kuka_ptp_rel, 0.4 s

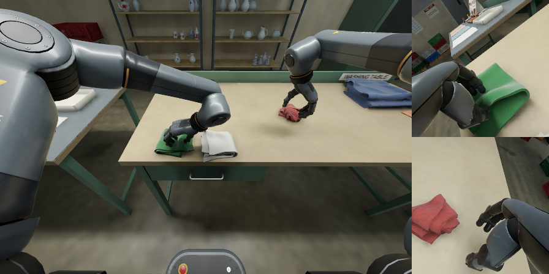R joints 108 66 -112 63 -84 94 -48, 637 -376 910, 24 10 -96, -44 -88 -20, 55, tips 17 11 124, 27 82 125, 6 82 125, -16 82 121. L joints 115 36 -110 91 -87 101 -28, 514 98 838, 11 14 -98, -11 -98 -15, 28, tips 18 -32 121, 26 -73 124, 6 -81 124, -16 -83 121. Torso joints 481. Base. Head 0 45. Camera 132 0 1238, 71 0 -71, 0 -100 0

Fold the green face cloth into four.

R: PTP_REL {A1 -0.03, A2 -0.02, A3 0.00, A4 -0.05, A5 0.01, A6 -0.01, A7 -0.03}
L: PTP_REL {A1 -0.23, A2 -2.43, A3 0.77, A4 -2.09, A5 0.67, A6 0.70, A7 0.31}
L: GRIP(60.1)
L: SET_thumb({thumb_x -0.4, thumb_y 6.3, thumb_z 1.1})
L: SET_index({index_x 0.4, index_y -4.2, index_z 0.4})
L: SET_ring({ring_x 0.2, ring_y -0.9, ring_z 0.0})
